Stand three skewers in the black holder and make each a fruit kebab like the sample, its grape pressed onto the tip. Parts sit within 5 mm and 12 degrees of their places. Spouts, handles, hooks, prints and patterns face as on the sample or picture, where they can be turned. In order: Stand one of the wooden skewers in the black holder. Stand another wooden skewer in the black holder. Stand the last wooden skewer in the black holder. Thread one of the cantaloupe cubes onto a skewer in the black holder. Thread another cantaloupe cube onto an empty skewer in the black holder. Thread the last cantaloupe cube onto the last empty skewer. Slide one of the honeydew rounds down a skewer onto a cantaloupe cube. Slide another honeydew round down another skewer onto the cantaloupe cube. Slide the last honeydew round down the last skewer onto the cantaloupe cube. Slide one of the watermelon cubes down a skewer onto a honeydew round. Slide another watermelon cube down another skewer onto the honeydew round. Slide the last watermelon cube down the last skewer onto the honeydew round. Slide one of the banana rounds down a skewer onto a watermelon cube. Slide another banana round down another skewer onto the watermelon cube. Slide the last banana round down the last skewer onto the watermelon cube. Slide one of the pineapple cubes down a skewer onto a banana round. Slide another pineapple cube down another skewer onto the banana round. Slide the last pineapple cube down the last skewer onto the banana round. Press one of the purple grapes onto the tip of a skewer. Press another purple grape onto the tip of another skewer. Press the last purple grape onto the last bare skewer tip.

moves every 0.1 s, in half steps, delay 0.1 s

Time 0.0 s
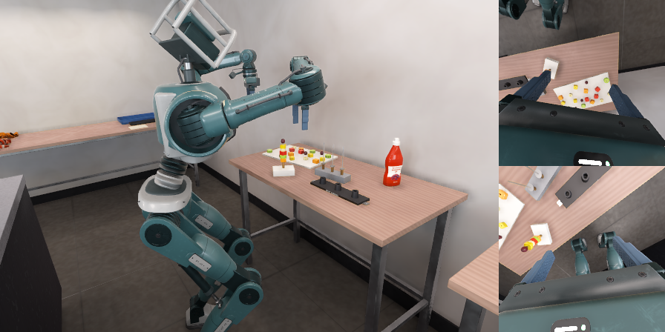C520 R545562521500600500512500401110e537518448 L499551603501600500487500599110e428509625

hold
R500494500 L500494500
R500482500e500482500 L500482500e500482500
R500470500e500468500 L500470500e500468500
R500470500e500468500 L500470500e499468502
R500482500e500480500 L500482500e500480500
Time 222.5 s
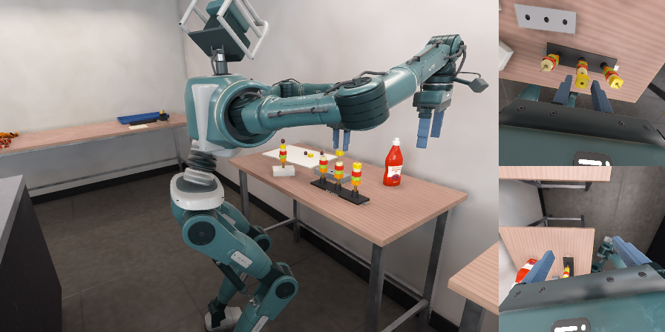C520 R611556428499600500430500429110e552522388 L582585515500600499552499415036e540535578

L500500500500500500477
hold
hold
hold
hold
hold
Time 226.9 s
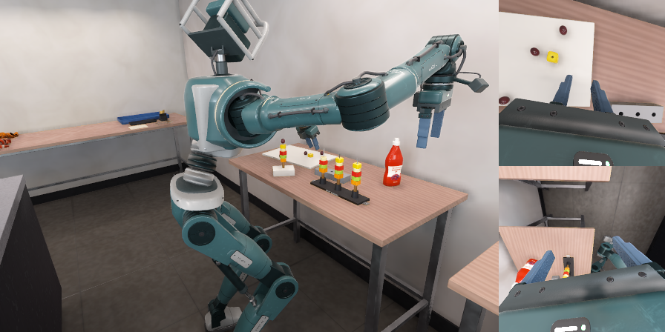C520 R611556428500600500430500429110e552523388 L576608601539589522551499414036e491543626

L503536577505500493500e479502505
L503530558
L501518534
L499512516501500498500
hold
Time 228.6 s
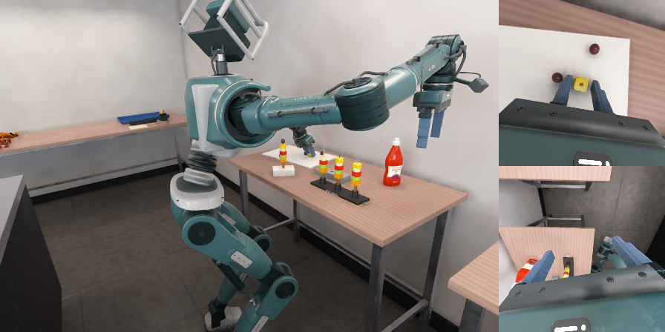C520 R611556428500600500430500429110e552522388 L576623621544586525551499414036e486547627

L501500498500500500497
L501500498500500500496
hold
L500500500500500500497
hold
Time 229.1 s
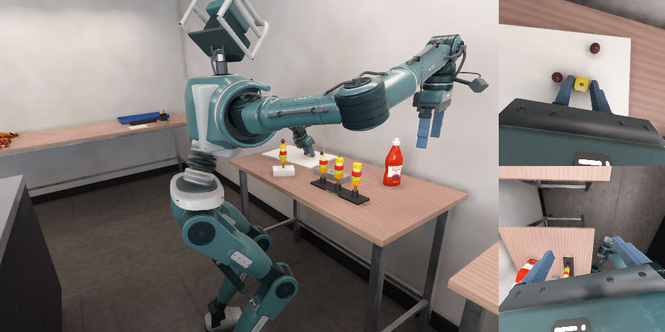C520 R611556428499600500430500429110e552522388 L576624621544586525551499414032e486547627

L500500500500500500497
hold
L500500500500500500497
hold
hold
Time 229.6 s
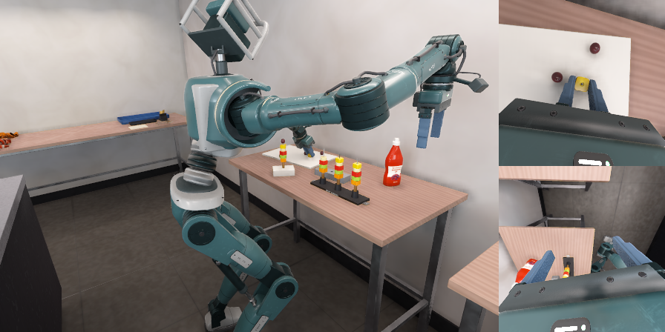C520 R611556428499600500430500429110e552522388 L576624621544586525551499414025e486547627

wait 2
L500494500
L500488500
L499480496
L500474487
L498466468
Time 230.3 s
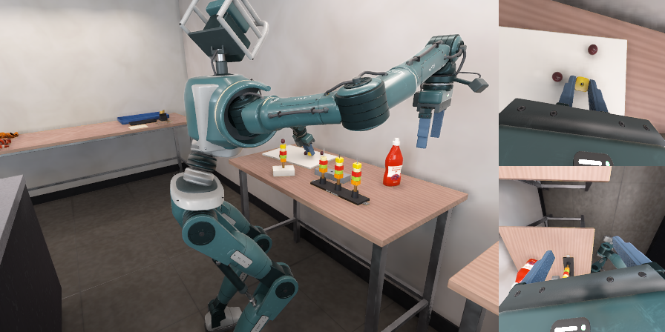C520 R611556428499600500430500429110e552522388 L576621620544586525551499414024e485546627

L496460446
L494454426
L492452413e525486494
L492452406
L491452404499498502500
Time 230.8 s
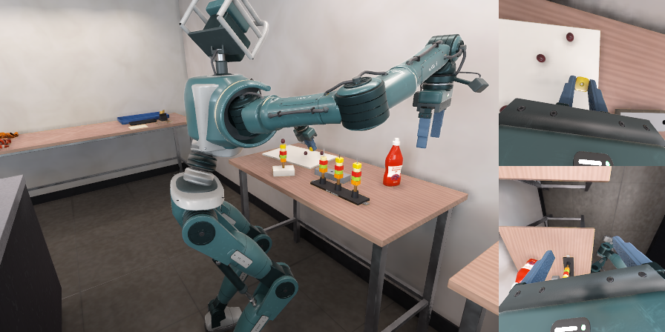C520 R611556428500600500430500429110e552522388 L575608601544586525551499414024e488544627

L491454404
L491454404
L489458403e560488472
L485460402e564486467
L483464401e570488457
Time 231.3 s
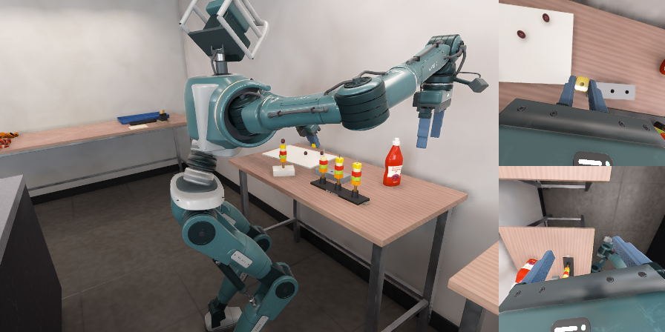C520 R611556428499600500430500429110e552522388 L572596574543587526552499415024e502541621

L484464399
L482466399
L482468400
L483470403500498500500e570486427
Re500502500 L482472405e565460423
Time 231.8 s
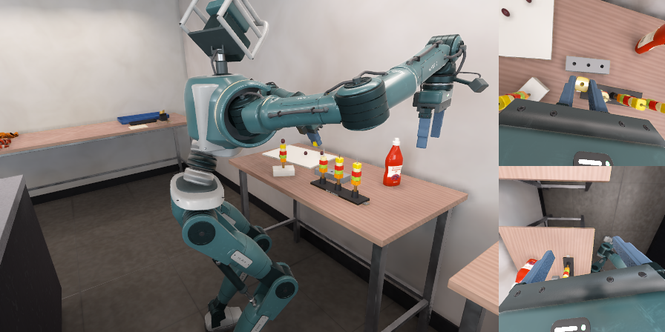C520 R611556428500600500430500429110e552522388 L567587547543587526552499415024e522539607

L484478418e551440427
L490484437e534452444
L494492462e519476462
L496498482e508482482
hold
